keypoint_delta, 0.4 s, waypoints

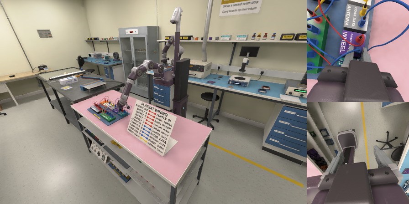R 149 462 1971, 0 100 0, 64 0 77, 94. L -392 718 1213, -42 82 40, 68 -1 73, 27. Base. Camera 773, -2 47 88, 100 3 0

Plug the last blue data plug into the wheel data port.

R501500500499500501499500501 L504490497500501500500500500 B500500500
